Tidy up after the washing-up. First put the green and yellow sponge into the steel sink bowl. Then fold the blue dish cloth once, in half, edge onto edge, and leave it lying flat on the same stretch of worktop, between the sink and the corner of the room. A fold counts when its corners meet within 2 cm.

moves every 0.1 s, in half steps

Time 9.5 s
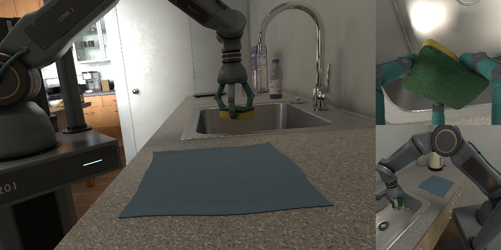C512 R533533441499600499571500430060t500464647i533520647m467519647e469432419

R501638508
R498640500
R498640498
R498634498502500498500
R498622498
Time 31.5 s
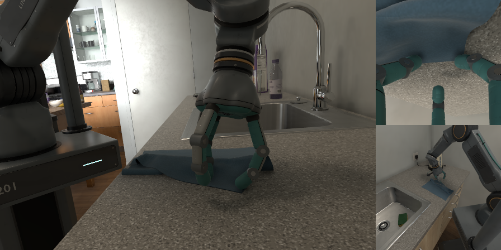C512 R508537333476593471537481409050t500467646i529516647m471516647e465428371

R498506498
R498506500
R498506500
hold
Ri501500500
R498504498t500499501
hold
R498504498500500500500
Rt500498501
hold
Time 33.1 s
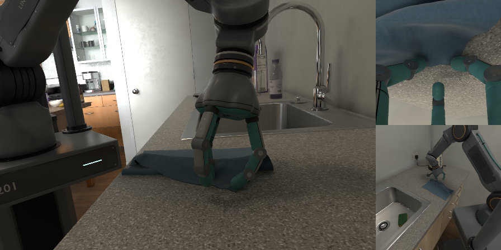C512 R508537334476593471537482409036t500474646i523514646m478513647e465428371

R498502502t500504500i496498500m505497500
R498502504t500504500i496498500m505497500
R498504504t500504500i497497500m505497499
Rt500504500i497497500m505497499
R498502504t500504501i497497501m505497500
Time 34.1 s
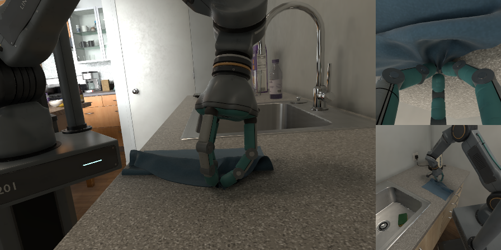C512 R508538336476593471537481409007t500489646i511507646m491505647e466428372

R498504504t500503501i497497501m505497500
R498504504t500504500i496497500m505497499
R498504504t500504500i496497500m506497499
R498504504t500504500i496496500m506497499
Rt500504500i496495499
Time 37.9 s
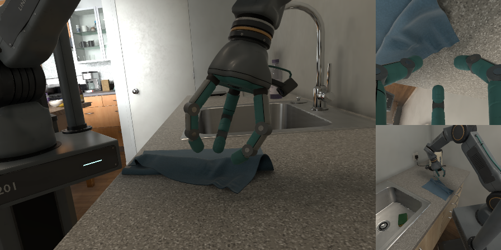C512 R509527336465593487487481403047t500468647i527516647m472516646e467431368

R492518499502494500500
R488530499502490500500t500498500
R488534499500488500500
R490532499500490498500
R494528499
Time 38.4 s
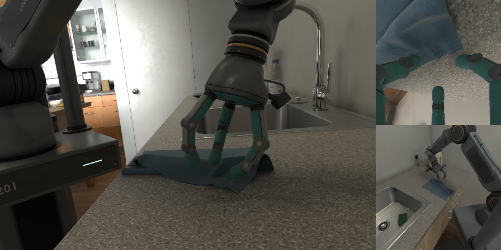C512 R508533335465593485493482402052t500466647i529517647m471517646e467432367

R496522498
R496518498
hold
R498504500
hold
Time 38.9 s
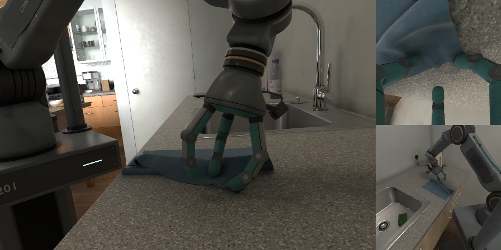C512 R507536335466593485494482402052t500466647i529517647m471517646e468433367

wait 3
R498500500
R498502500
R498504500
R498504498
R498506498
Ri501500500
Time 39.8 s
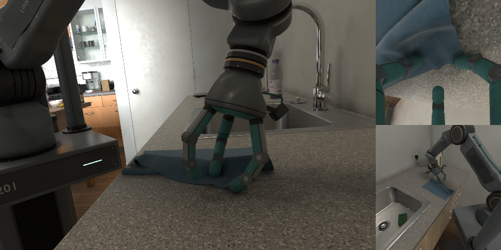C512 R508537335466593485494482402051t500466646i529517647m471517646e468433367

R498504498
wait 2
Rt500504500i497497500m504498500
R498504500
R498504502t500504500i497497500m504498500
R498502502t500504500i497497500m504498500
R500502502i497498500m504498500
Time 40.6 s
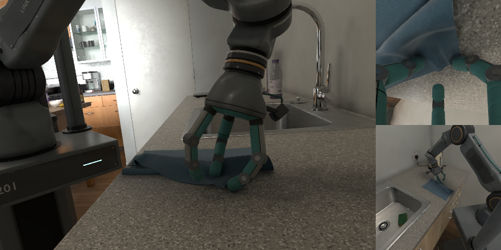C512 R508537336466593485494482402041t500471646i524515646m475514646e468433367

R500504502t500504500i497498500m504498500
R500504502t500503501i497498501m504498500
R500504502t500503501i497498501m504498500
R500504502t500503500i497497500m504498500
R502504502t500504500i496497500m504497500
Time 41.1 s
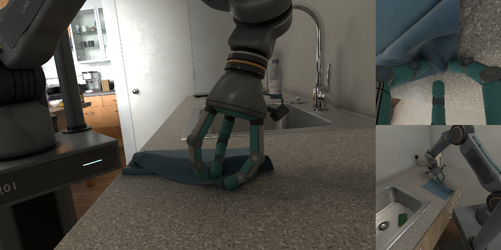C512 R508537336466593485494482402031t500476646i520512647m480512647e469433367

R502504502t500504500i496497500m504497500
Rt500503501i497497500m504497500
R500502502t500503501i497497500m504498500
R500504502t500503501i497497500m505498500
R500504504t500504500i497498500m505498500
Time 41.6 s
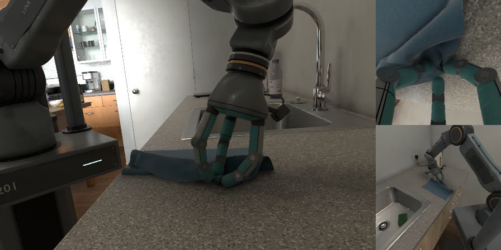C512 R509538337466593485494482402016t500484646i514508646m487508647e469434368

Rt500504500i496498500m505497500
R500504502t500504501i497498501m505497500
R500502502t500503501i497498501m505497500
R500504502t500504500i496497500m505497499
Rt500504500i496496500m506497499
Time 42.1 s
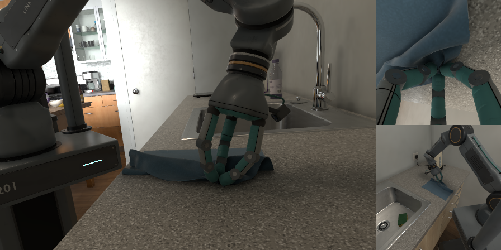C512 R509538338466593485494482402004t500490647i509507647m492505648e470434368

Rt500505500i495496499m505497499
R498504500t500505498i494495496m508495495
Rt500515491i481487486m522488485
Rt500524485i471481476m532481474
Rt500526482i467479471m535480469
Rm535480470
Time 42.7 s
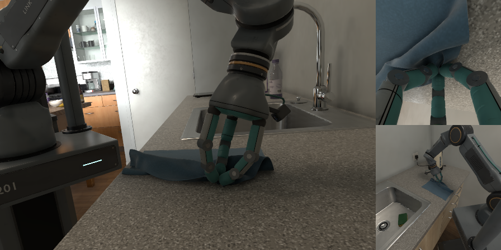C512 R509538338466593485494482402002t500492647i507506647m492504648e470434368

Rt500526483i468480472
R498498500
R496490502
R496482504
R495468509t500524485i470481475m532482473
R493460509t500518490i477485483m526486482
R493460509t500513493i483489489m520489488
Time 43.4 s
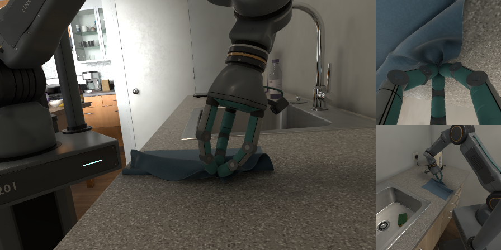C512 R509534339466593485494482402002t500491647i508506648m492504648e468432369

R495468507
hold
Rm520489487
hold
hold
R489496513496500498500
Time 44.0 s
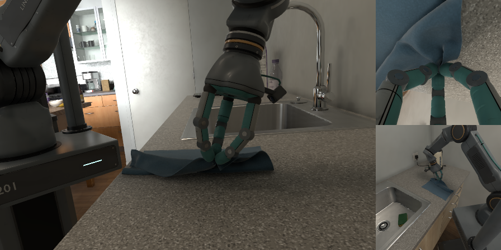C512 R508530340466593485494482402003t500491647i508506648m492504648e466430370

R481494528491500493500
R479494552481500486500
R482496566472502477500
R493500575465502471500
R504504576463504470500
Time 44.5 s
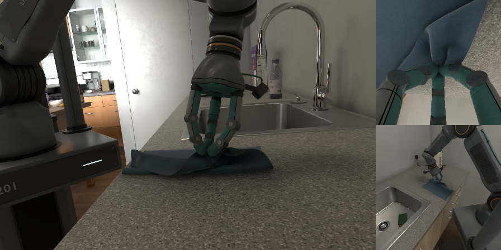C512 R506530350476593471491468406003t500491647i508506648m492504648e461422380

R513508573463502470500
R521510568463504470500
R529512565465504471500
R539514564469504475500
R552518559478504482500
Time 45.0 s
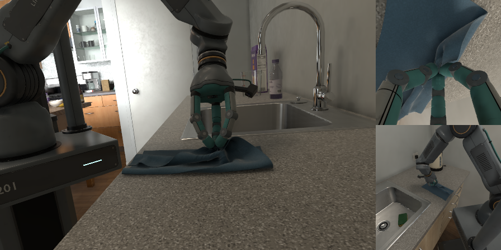C512 R511532364494585448480448417003t500491647i508506648m492504648e462421395

R563518552487504489500i482489488
R559514532
R548510515
R526504503
hold
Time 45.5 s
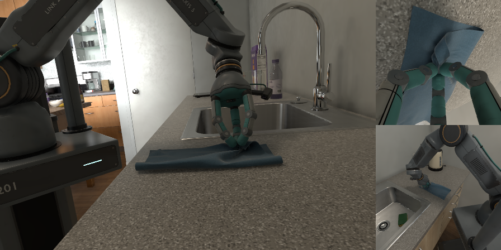C512 R523535370496582443476444421003t500491647i508506648m492504648e469428401

hold
hold
R502498500496500500500
R506496503490500503500
R511496507482500506500
R515494511479500508500
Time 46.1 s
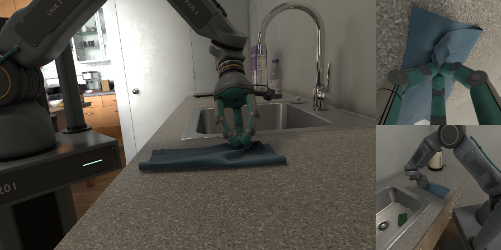C512 R524535371495580440477440423003t500491647i508506648m492504648e470430402

R513496509481500508500
R509496505485500508500
R502496502
R500496500
hold
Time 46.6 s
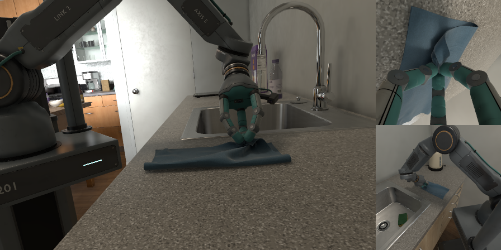C512 R526534372492573432480432429003t500491647i508505648m492504648e474435406

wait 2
Rt500508495i488492492m513493491
Rt500498498i499499496m501500496
Rt500491499i507503498m492505498
Rt500490500i509504499m491506499
Rm491505501
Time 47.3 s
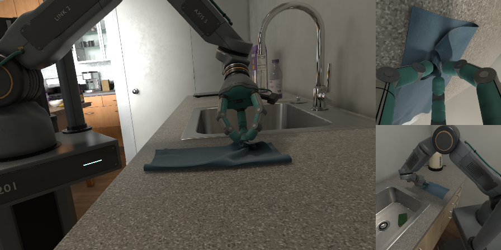C512 R526534372492573432480432430018t500482646i514508646m486508646e474435406

Rt500497501i504502501m496502501
hold
Rt500501500
hold
R500498500
R507492509502500500500
R514482519506498499500
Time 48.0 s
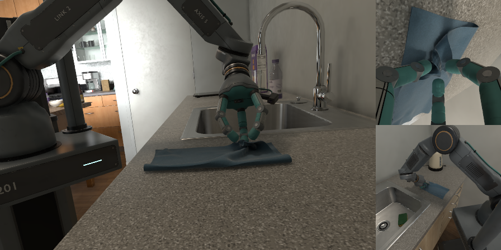C512 R526534372492573432480432430023t500481647i517509646m483510647e474435406

R518468524516496498500
R516456522526494499500
R507448513536492498500
R500446504542490498500
R491450495544490498500
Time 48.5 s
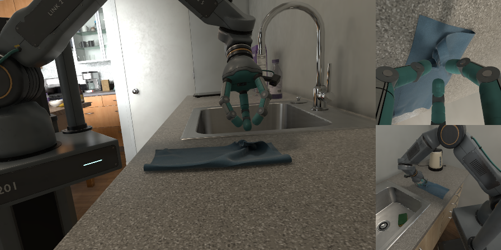C512 R529527377494582444483444419023t500481647i517509646m483510647e468428403

R485458489544490500500
R476466482544490500500
R472472477544490500500
R467474473544490498500
R465476471544490498500
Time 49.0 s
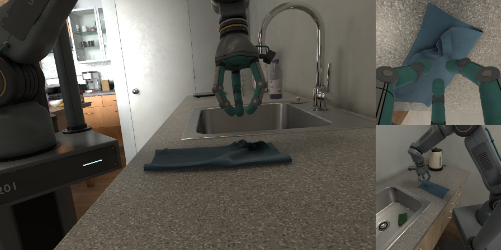C512 R525520374498597475490475404023t500481647i517509646m483510647e458418392

R467478473540492498500
R474482477534492499500
R480486482526494499500
R485490487518496500500
hold
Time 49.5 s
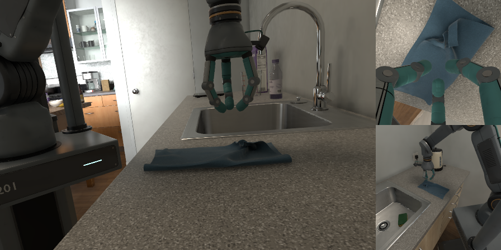C512 R520516370500600498495498400023t500481647i517509646m483510647e452414384

hold
hold
hold
Rt500487500i503502500m497502500
Rt500479504
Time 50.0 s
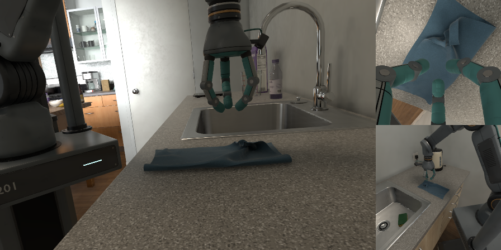C512 R519516370500600500495500400029t500474647i518510646m482510647e452414383

Rt500477504
Rt500477501
Rt500476499
Rt500477498
Rt500484498
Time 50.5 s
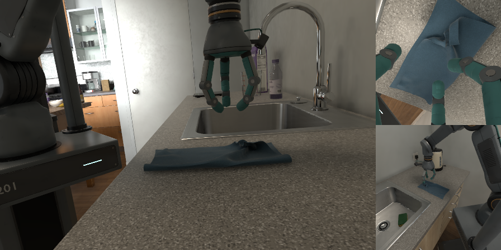C512 R519516370500600500495500400057t500436649i520511647m480511647e452414383

Rt500488499
Rt500491499
Rt500493499
Rt500492499
Rt500493499
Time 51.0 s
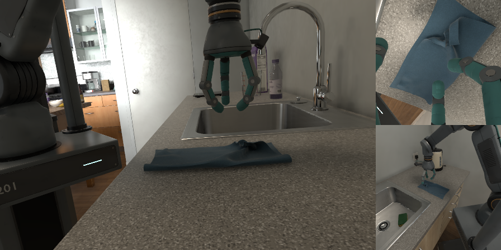C512 R519516370500600500495500400067t500421647i520511647m480511647e452414383

Rt500493498
Rt500492497
R498500498502502498500t500492497
R500502496504508498500t500494498
R501508492506518497500t500495498
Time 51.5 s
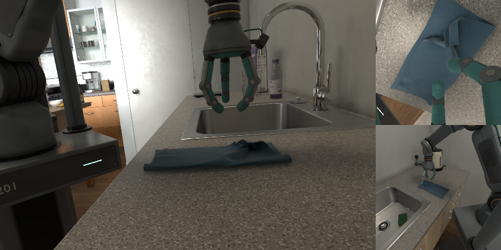C512 R519517370501600501493501400075t500410643i520511647m480511647e452414383

R503514488510530495500
R504520483513538493500
R506522483515542492500
R506524483515544492500
R506524483515546492500
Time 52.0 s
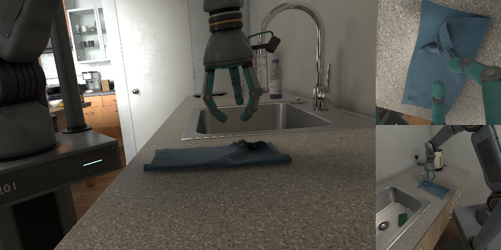C512 R521521367506599509466511407076t500408642i520511647m480511647e453415379

R506524483517546492500
R506524483517546490500
R506524483517546490500
R505522485515546490500
R505526485513542493500
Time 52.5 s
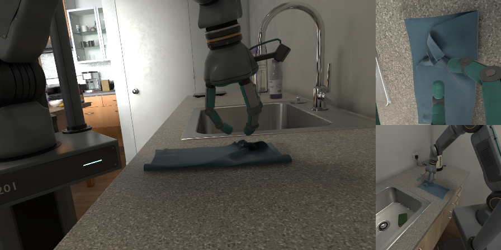C512 R523526364517597517438524425076t500408642i520511647m480512647e454417374

R505536487514538495500
R505546489510528495500
R504550496
R502542500
R501526506
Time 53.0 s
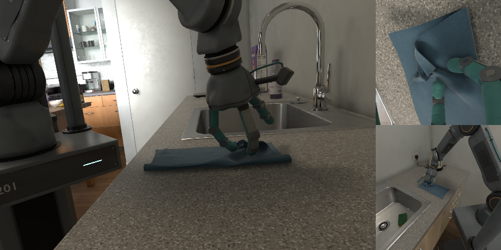C512 R525536363522596519428529437076t500408642i520511647m480512647e457421371

R503510512
R508502523
R514498535
R519498546
R521496554
